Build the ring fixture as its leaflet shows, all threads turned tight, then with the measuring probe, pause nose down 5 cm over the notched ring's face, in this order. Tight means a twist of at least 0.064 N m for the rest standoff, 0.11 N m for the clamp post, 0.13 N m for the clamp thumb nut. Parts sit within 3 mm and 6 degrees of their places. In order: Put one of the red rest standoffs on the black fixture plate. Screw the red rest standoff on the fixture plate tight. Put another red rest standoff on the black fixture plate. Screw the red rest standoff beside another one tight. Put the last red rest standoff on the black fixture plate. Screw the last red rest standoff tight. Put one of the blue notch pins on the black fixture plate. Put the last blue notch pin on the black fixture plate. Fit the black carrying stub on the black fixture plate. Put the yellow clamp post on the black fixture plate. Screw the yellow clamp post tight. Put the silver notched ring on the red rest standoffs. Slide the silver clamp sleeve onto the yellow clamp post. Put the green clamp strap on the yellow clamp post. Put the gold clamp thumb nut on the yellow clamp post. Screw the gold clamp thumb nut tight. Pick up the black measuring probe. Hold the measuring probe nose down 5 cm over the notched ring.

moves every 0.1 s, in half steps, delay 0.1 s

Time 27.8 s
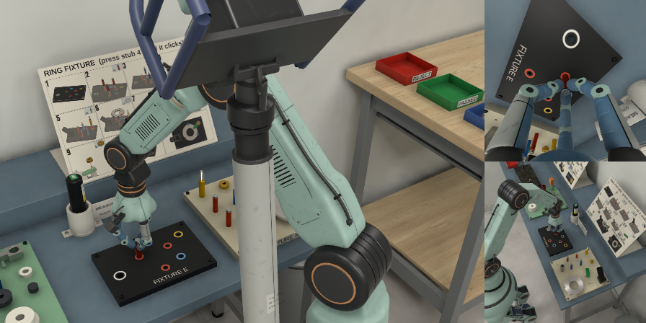C535 R445733506500600500457500590007t500489646i510505646m490507646e498610474

R502500500498606500500
R502500500498606500500
R502498500500606500500
R502500500500606500500i481491487m517489488
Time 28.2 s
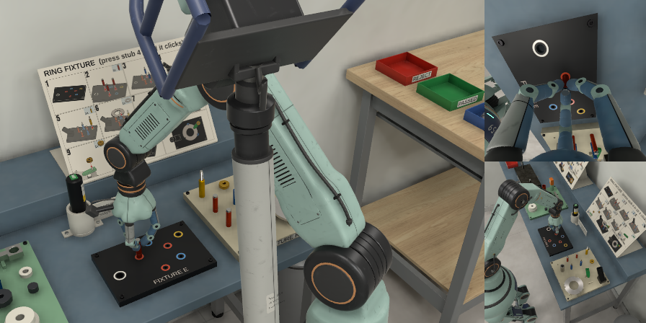C535 R445733506500600500535500594007t500489646i510505646m490507646e498610474

R502500500500606500500
R502498500500606500500
R502498500500606500500
R502500500500606500500
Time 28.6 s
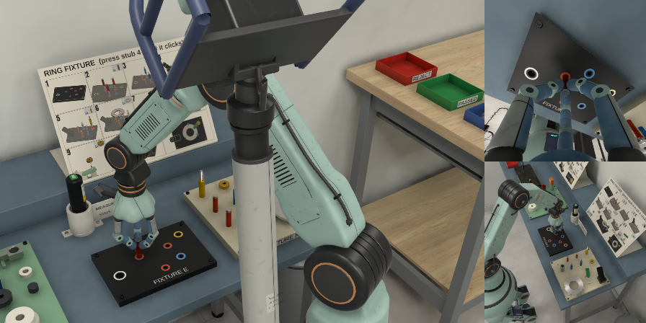C535 R445733506500600500587500550007t500489646i510505646m490507646e498610474

R502500500500604500500
R502498500498588498500
R502498500498568498500
R502500500500540500500
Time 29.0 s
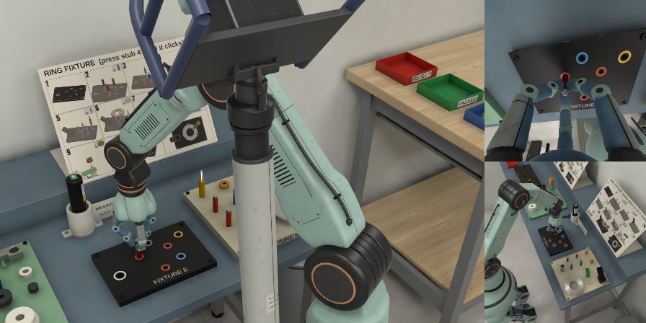C535 R445733507500600499597500475007t500489646i510505646m490506646e498610474

Rt500516491i481491488
hold
hold
R502498498500494500500t500508496i490495495m509495495
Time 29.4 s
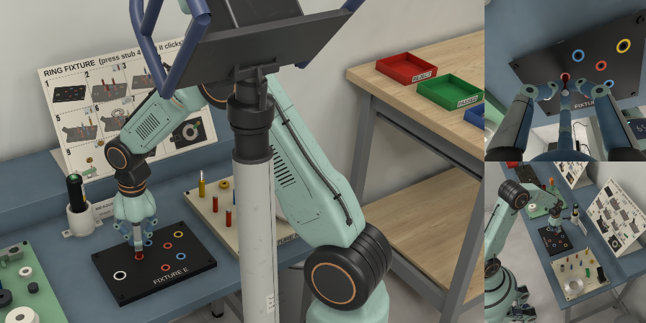C535 R445733507500600500595500469007t500489646i510506646m490506646e498610474

R502498498500484500500t500499500i500499500m501500500
R502500500500464500500t500498500i502501500m498501500
R500500500500440500500t500496500i503502500m497502500
R500500500500414500500t500495500i505503500m496503500
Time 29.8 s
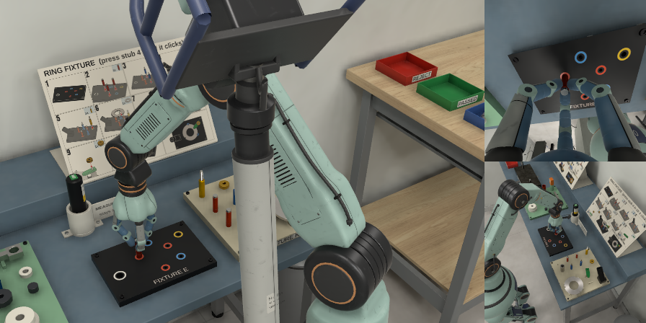C535 R445733507500600500600500495012t500485647i512507646m487507646e498610474

R500500500502394500500t500495500i505503500m495503500
R500500500502386500500m497502500
R500500498500386500500t500499500
R500500500500386500500
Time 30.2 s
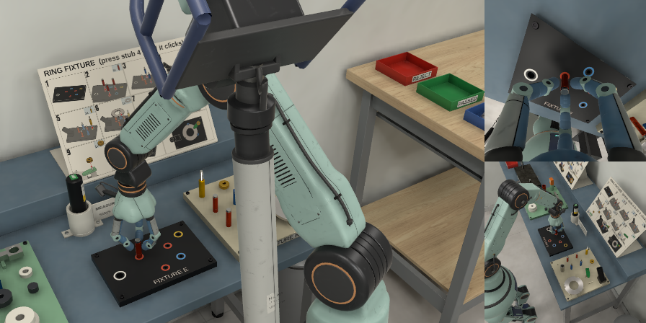C535 R445733506500600500571500570022t500481647i516509646m484510646e498610474

R500500500500384500500m500500501
R500500500500386500500
R500500500500386500500
R500500500500386500500
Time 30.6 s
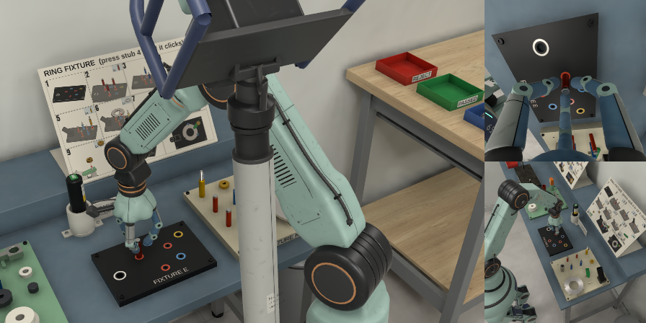C535 R445733506500600500492500600022t500481647i517509646m483510647e498610474

R500500500500386500500i500500501
R500500500500386500500
R500500500500386500500
R500500500500388500500
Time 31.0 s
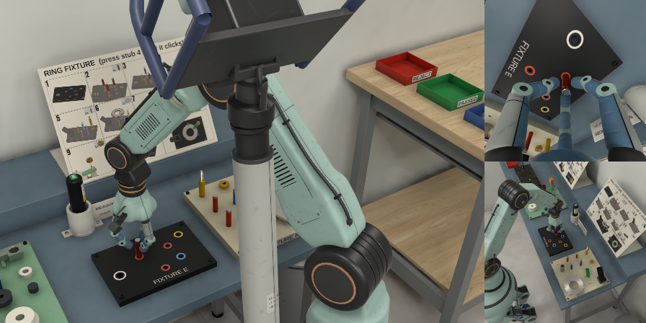C535 R445733506500600500419500558022t500481647i517510647m483510647e498610474

R500500500500384500500
R500500500500384500500
R500500500502386500500
R500500500502386500500
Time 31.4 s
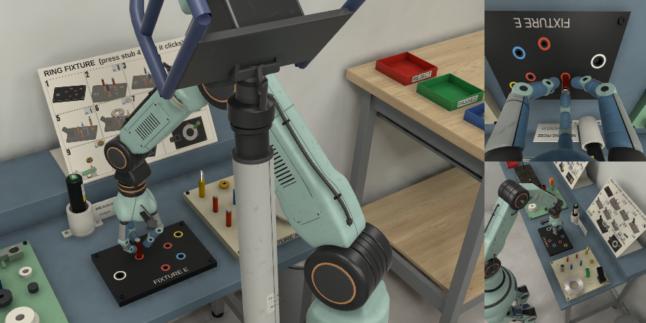C535 R445733506500600500403500475022t500481647i517510647m483510647e498610474

R500500500500386500500
R500500500500386500500
R500500500500388500500
R500500500500408500500
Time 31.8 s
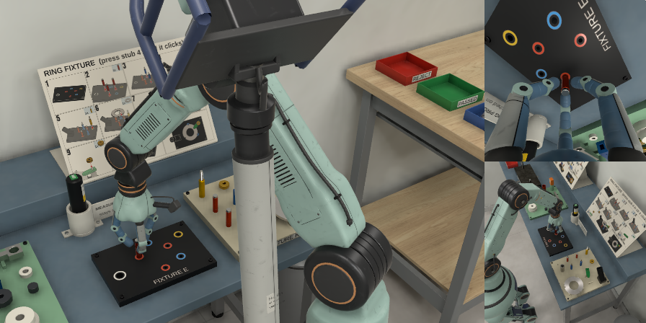C535 R445733506500600500455500411022t500481647i517510647m483510647e498610474

R500500500500428500500
R500500500500460500500
hold
hold
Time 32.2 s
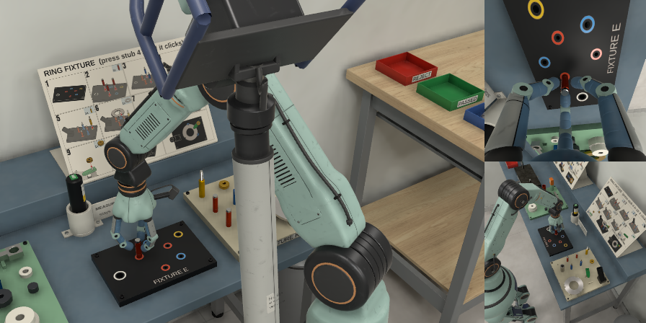C535 R445733506500600500488500401022t500481647i517510647m483510647e498610474

hold
hold
R500500500500504500500t500505500i495497500m505497500
R500500500500508500500
R500500500500510500500t500505500i495497500m505497500
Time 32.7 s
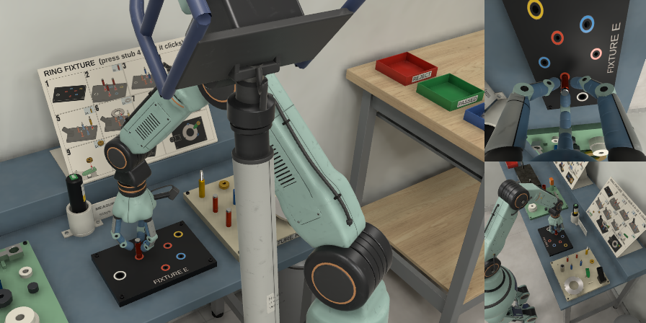C535 R445733506500600500485500401015t500484647i514508647m486508647e498610474

R500500500500512500500t500505500i494497499m505497499
R500500500500512500500t500505500i495497499m503498499
R500500500500514500500t500500499m501499499
R500500500500524500500t500510494i487493492m513492492
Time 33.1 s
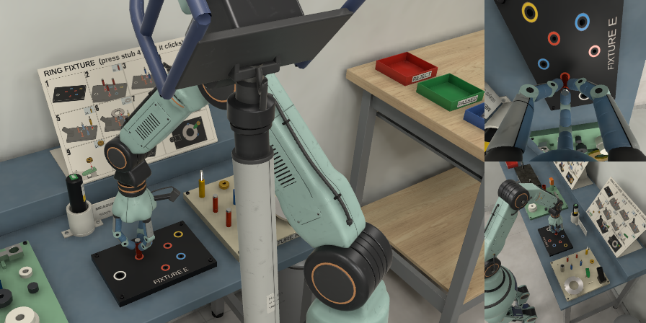C535 R445733506500600500475500403010t500487647i511506647m488507647e498610474

R500500500500538500500t500517489i478488484m523486484
R500500502500560500500t500519490i477487483m524485483
R500498502500582500500t500518490
R500498500500598500500t500519489i476487482m524485482
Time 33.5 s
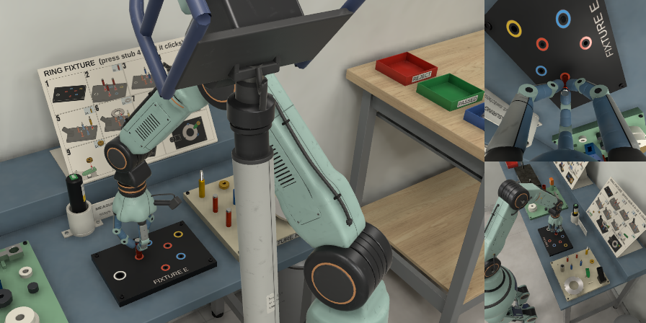C535 R445733506500600500436500423007t500489646i509505646m490507646e498610474

R500498500500606500500t500521487i473485479m526483479
R500498502500612500500t500523486i471484476m529481476
R500498502500614500500t500524484i469483474m530480474
R500498502498610500500
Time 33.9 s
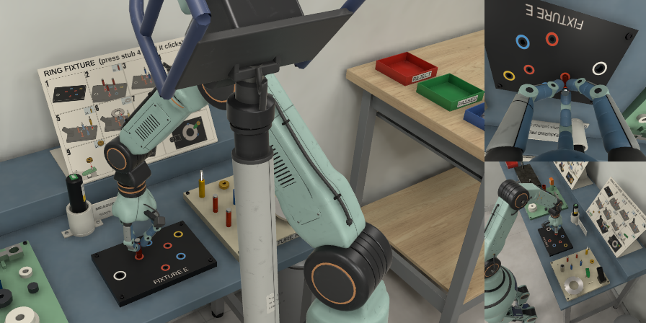C535 R445733506500600500400500495006t500489646i509505646m491507646e498610474

R502498502498612500500i469484474
R502498502500612500500
R502498500500610500500
R502498500500612500500
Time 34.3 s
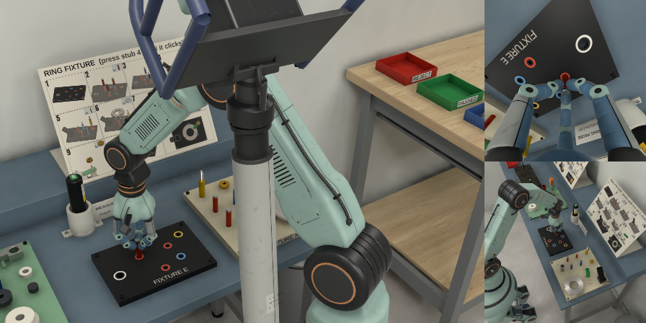C535 R445733506500600500430500571006t500489646i509505646m491507646e498610474

R502498502500612500500
R502498500500612500500
R502498500498612500500
R502498500498612500500
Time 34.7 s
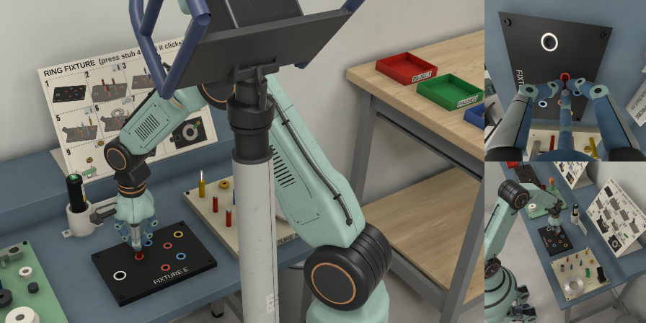C535 R444733506500600500507500600006t500489646i509505646m491507646e498610474

R502498500500610500500
R502498500500600500500
R502498500500590500500
R502498500500580500500t500524485i467486474m527478475
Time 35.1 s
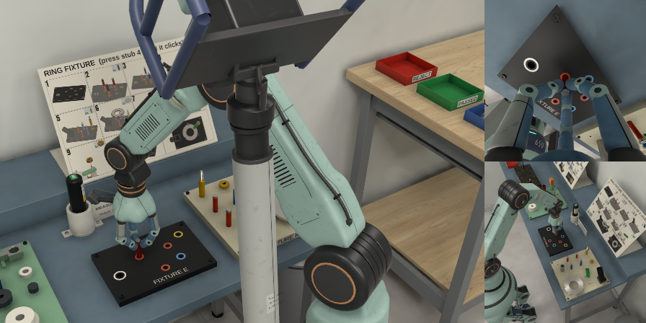C535 R445733506500600500574500567006t500489646i511502646m493509646e498610474

R502498500500572500500i466489474m525476476
R502498500500564500500
R502498502500560500500i464491473m522475477
R500498502498556500500
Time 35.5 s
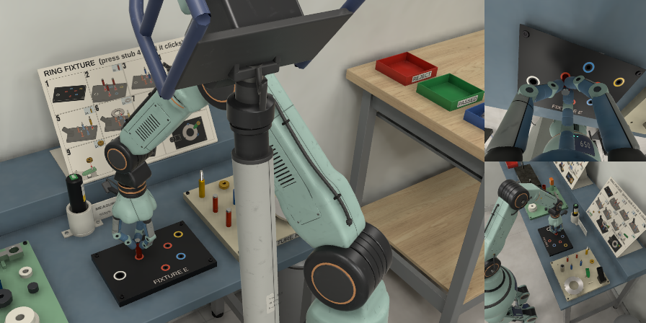C535 R445733506500600500597500523006t500489646i512500646m495509645e498610474

R502498502498554500500t501524485i464493473m521473477
R502498502500550500500
R502498500500548498500t501524484i464495474m520471476
R502498498500542498500
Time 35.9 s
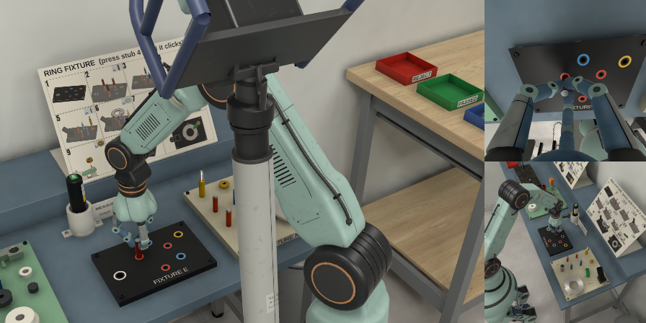C535 R445733507500600500599500485006t500489646i510499645m495510645e498610474

R502496498500532500500t501522486i467499478m517470478
R502496498500518500500t501524485i465498476m519468475
Rt501524484i465499476m518467475
R500496498500502500500t502524484i466500477m518466475
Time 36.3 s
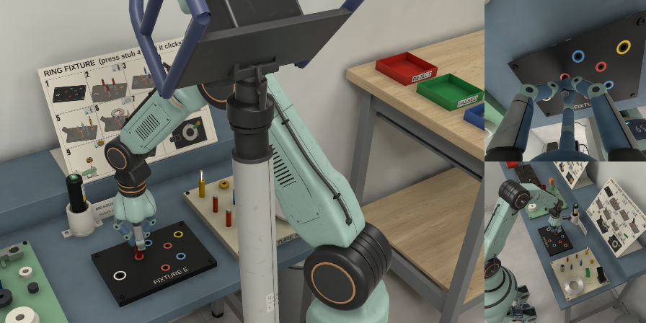C535 R445733507500600500595500470005t500489646i509498645m495511645e498610474

Rt502525484i466501477
R501496496t502524484i466502477m518465474
Rt502525484i466503478m518464474
R501494496t501519488i473500483m515471480
R501484496500498500500t500507497i491499496m507491495
R503466496502492500500t500499500i501500500m499500500
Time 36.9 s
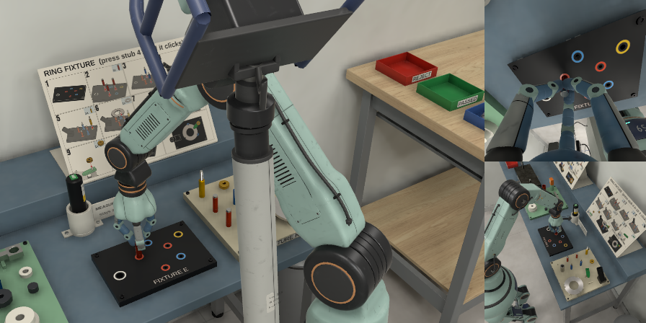C535 R445733507500600500595500469005t500489646i509498645m495511646e498610474

R514436502504468503500t500497500i502502500m497501500
R529420510505438505500t500496499i504503499m496502499
R551430526509416505500t500493500i508508501m490503501
R569446538514402504500i507509502m491501501
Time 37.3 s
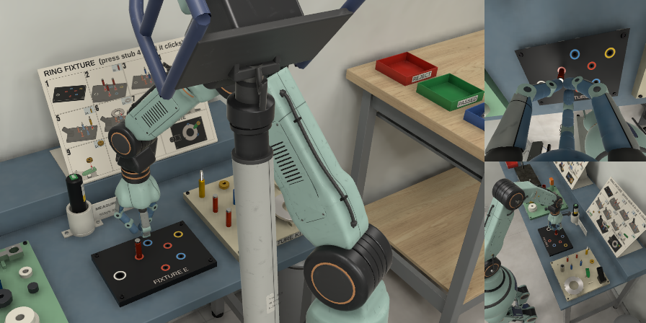C535 R449720509497600503600503501012t500485646i512500644m492512645e509601469

R582464544516398502500t500496501i505508502m492499501
R590478546516398498500i503505501m496498500
R592488548511398494500
R592498550508396489500t500499500m499499500
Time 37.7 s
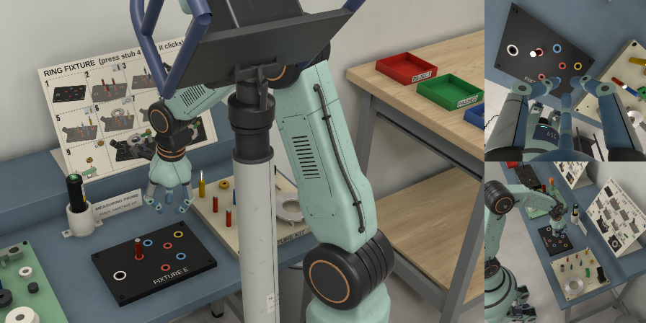C535 R468713518491599509571500571024t500480647i518509646m483511646e522595466

R590508551504396486500i500501500
R588518549500396484500
R580536546496396483500
R569556540494400485500
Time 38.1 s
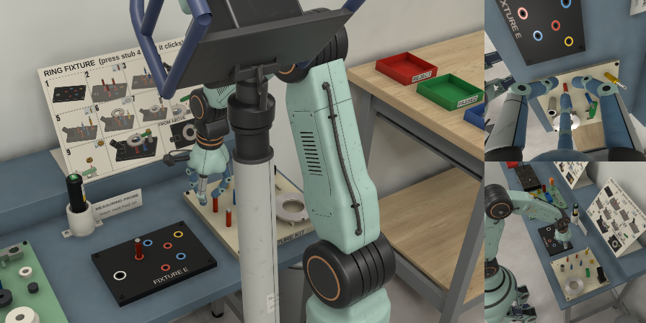C535 R487715529495600505500495600026t500479647i518510647m482510646e525596472

R545566527495426491500
R523566511499456496500
R508550503501480496500
R500532500
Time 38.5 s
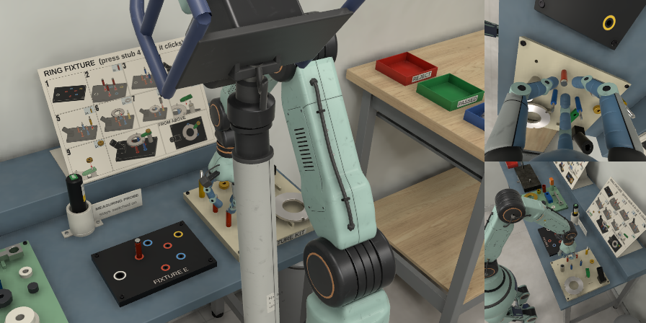C535 R496729533499600500454500589026t500479647i518510647m482510646e522602482

R498516500
hold
hold
hold
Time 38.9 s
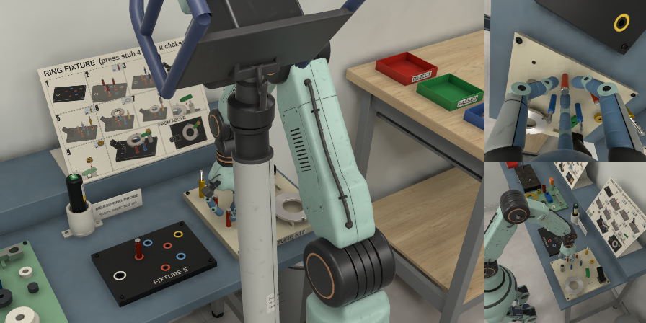C535 R496732534500600500453500589026t500479647i518510647m482510646e522603483

hold
R500500498t500505500i496498500m504498500
R501500496
Rt500505500i496498500m504498500
Rt500505500i496497500m504497500
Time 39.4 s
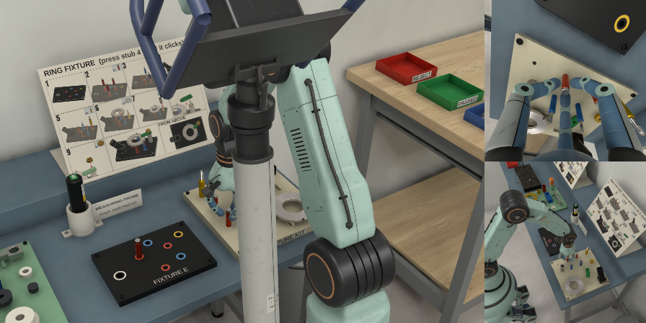C535 R496732533500600500454500589017t500484647i515509647m486509646e522603483

Rt500505500i496497500m504497500
Rt500505500i496497500m504497500
Rt500503500i495497500m504498500
Rt500503498i495497497m505498497
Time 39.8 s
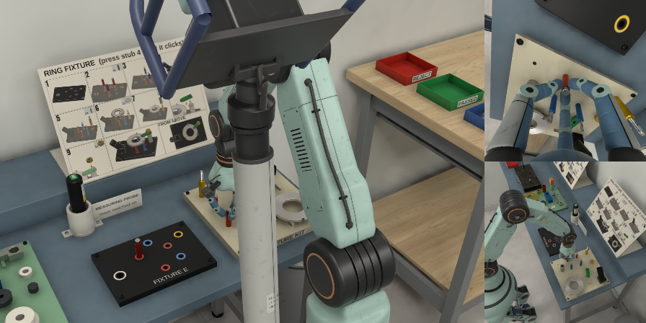C535 R496732533500600500454500589010t500488647i512507648m488507647e522603483

Rt500509495i487493492m512493493
R500500500t500515491i481489486m519489487
R500488500t500516491i480489486m519489487
R498476498500496500500
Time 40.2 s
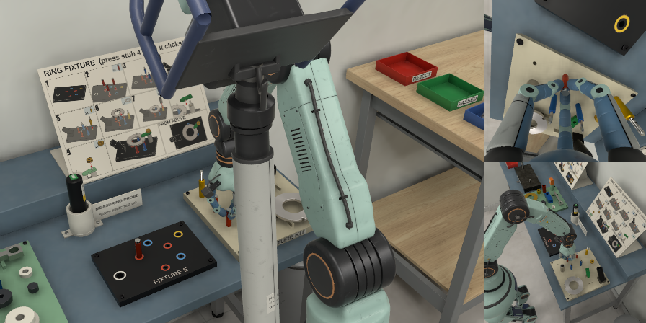C535 R496731533500600500454500589007t500489646i511505646m490506646e522602482

R491470491500482500500i481490487
R482466483500464500500
R473472476500436500500
R468480469500410500500
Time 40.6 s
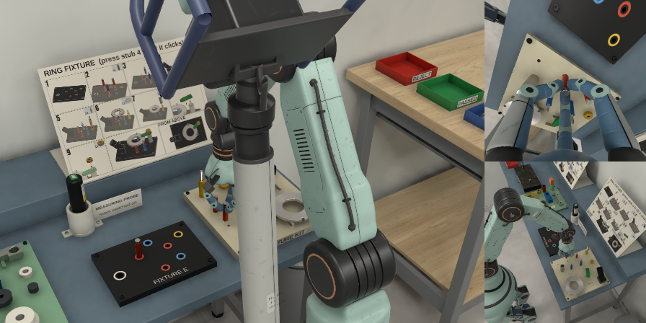C535 R492724530500600501430500571007t500489646i510505646m490506646e523599477

R467488465498400500500
R467492465498400500500
R466494467500398502500
R466496467500398502500
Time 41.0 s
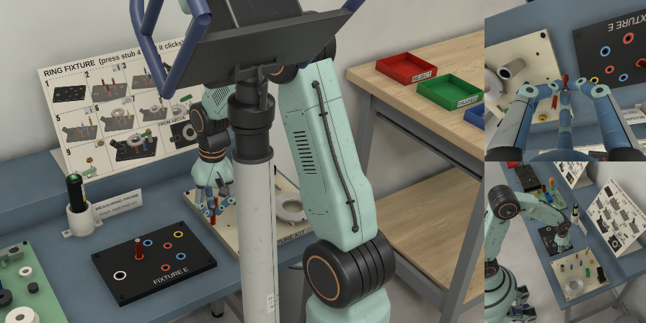C535 R485722522500600500400500503007t500489646i510505646m490506646e522598473

R465496465500398500500
R465498465500398500500
R465498465498396500500
R465498465498396500500
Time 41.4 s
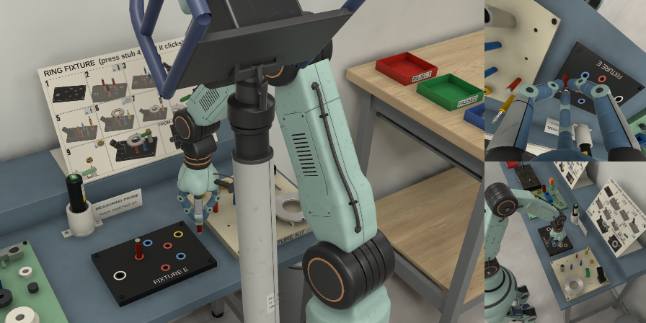C535 R477722514501600500428500431007t500489646i510505646m490506646e519597470

R467500465500398500500
R467502465500398502500
R467502465500400502500
R467504465500398500500
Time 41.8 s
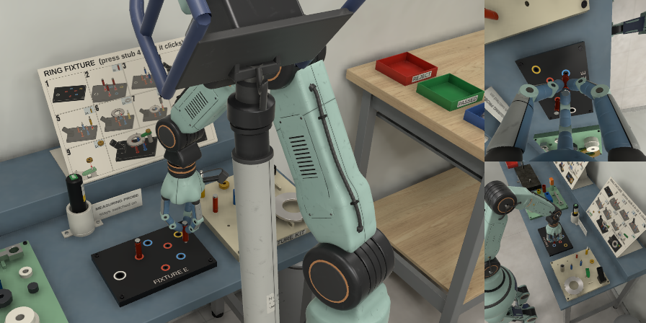C535 R470722507501600500497500400007t500489646i510505646m490506646e517597468

R465506465500398500500
R464510467500402500500
R470518469500424500500
R475524474500448502500
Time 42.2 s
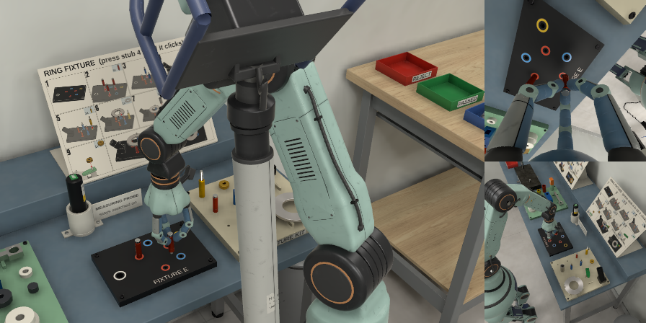C535 R462724499501600501562500421007t500489646i510505646m490506646e512599467

R486528486500472502500
R497528495
R500516500
R500504500500500500500
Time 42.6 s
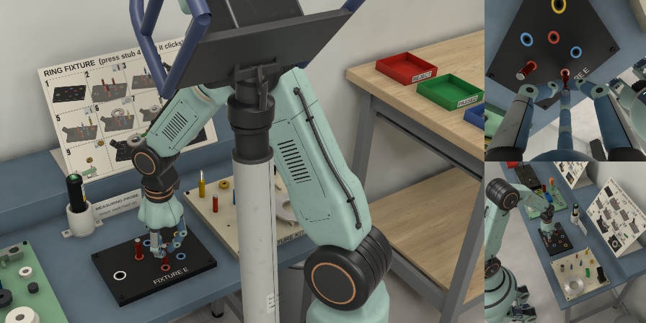C535 R461729497501600501571500430007t500489646i510505646m490506646e509601468

R500500500
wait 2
R502502502m518488487
R501506504498500502500
R500508502
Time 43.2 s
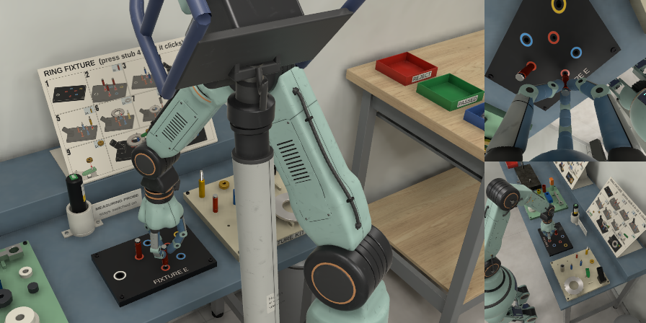C535 R461730498501600500571500430007t500489646i510505646m490506646e508601468

R498506500
R500506500
R500508500
R500510500
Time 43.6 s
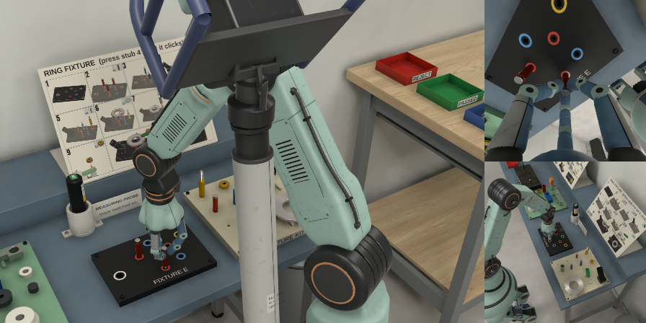C535 R461731498500600500571500430007t500489646i510505646m490506646e508602469

R500510500
R500506500
hold
hold
R500504500500528500500
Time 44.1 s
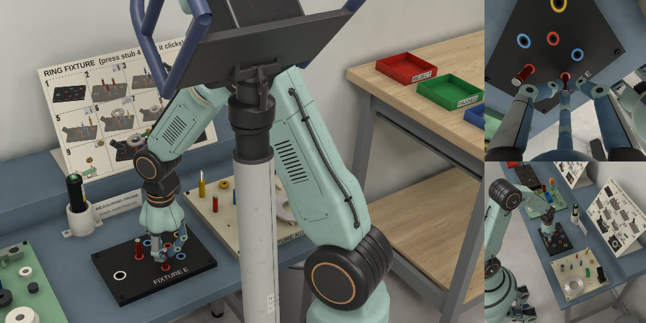C535 R461733498500600500571500430007t500489646i510505646m490506646e507602470

R500504500500558500500
R500504500500582500500
R500504500500600500500
R500504500500608500500
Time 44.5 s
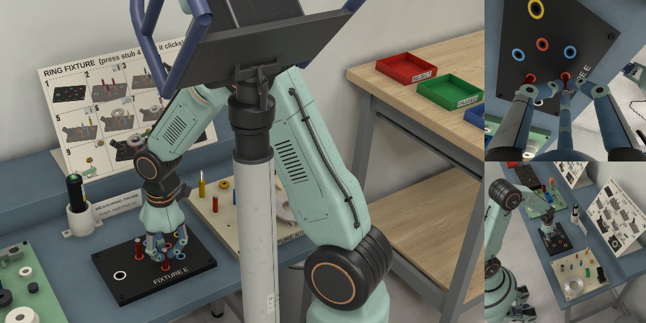C535 R461733498500600500531500405007t500489646i510505646m490506646e507602469

R500504500500610500500
R500504500500608500500
R500504500498608500500i481491488
R500504500498608500500
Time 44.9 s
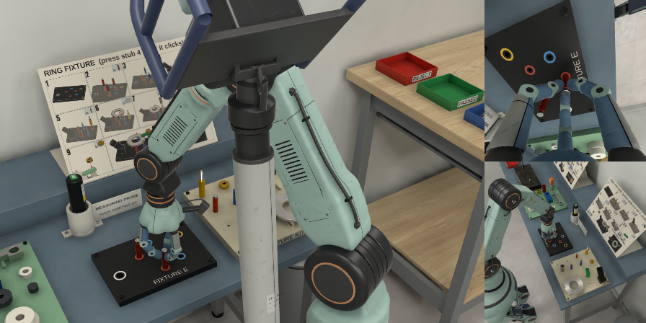C535 R461733498499600501452500412007t500489646i511505646m490506646e507602469

R500504500500610500500
R500504500500608500500
R500504500500608500500
R500504500500610500500
